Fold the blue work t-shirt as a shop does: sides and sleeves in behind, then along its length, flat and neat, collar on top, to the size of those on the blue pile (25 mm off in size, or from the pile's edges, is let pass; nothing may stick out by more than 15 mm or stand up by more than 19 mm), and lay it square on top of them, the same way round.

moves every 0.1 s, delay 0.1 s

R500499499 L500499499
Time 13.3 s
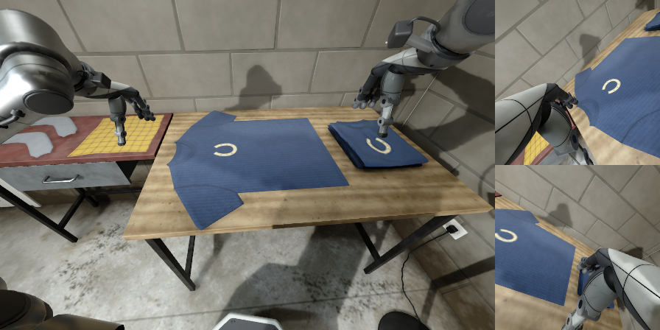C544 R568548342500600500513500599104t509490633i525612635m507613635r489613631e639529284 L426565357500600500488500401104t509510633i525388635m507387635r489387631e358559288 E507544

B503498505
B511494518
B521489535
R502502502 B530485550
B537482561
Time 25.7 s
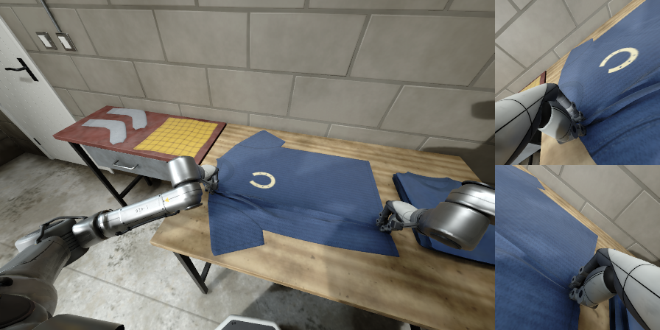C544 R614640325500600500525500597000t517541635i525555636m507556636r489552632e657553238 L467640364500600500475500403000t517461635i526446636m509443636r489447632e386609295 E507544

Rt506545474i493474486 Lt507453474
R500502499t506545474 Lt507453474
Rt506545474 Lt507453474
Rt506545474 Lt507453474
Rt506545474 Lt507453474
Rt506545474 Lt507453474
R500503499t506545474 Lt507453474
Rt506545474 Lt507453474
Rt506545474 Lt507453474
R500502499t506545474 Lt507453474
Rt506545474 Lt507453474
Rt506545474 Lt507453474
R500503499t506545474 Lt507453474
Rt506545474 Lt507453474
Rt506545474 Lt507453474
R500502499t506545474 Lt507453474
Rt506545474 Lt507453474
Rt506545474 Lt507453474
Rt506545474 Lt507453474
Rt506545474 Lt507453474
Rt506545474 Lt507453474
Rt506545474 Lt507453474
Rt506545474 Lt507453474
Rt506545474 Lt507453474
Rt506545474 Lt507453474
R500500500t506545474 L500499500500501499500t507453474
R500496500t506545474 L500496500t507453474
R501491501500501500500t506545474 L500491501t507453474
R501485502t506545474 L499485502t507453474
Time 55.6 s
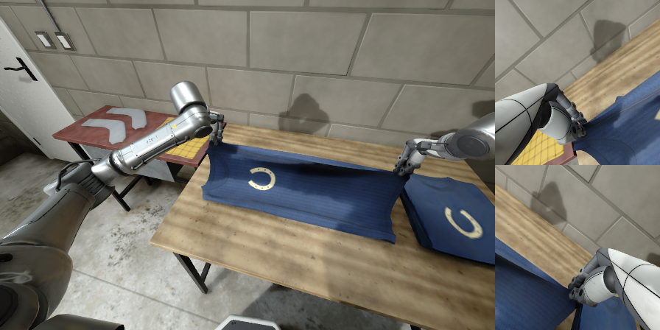C544 R623601351500600500526500597000t517541635i526554636m508556637r489551632e655546249 L472601391500600500475500403000t516462635i525447635m506445637r489449631e398587321 E507544

R496484481t507548473 L493483482t507452474
R496484481t507548473 L494484481t507452474
R495485481t507548473 L493485481t507452474
R495486480t507548473 L493486481t507452474
R495487480t507548473 L493487481t507452474
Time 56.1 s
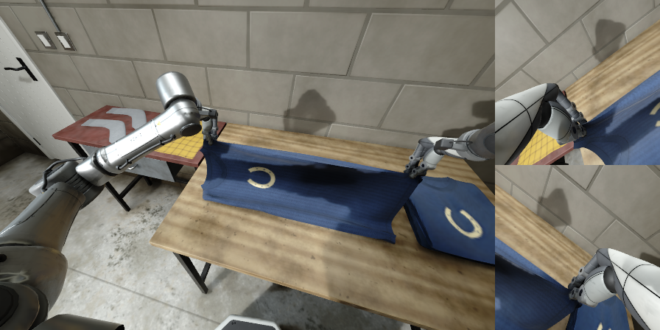C544 R621593342500600500526500597000t517541635i526554636m508556637r489551632e655538241 L469593381500600501475501403000t516462635i525447635m506445637r489449631e393584320 E507544

R495487480t507548473 L493488480t507452474
R494487479t507548473 L493488479t507452474
R494487478t507548473 L493488479t507452474
R494488477t507548473 L493488479t507452474e488488496
R495489477t507548473 L493489478t507452474e483480495
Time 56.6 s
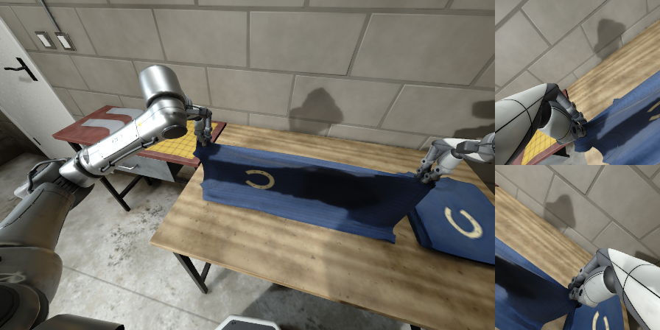C544 R618587331500600500526500597000t517541635i526554636m508556637r489551632e654528232 L466586371500600500475501403000t516462635i525447635m506445637r489449631e389582318 E507544

R495490477t507548473 L493490477t507452474e484481494
R494490477t507548473 L493490477t507452474
R494491478t507548473 L493491479t507452474e488488494
R495493480t507548473 L494493480t507452474e485481493
R496494484t507548473 L495495484t507452474e488483494
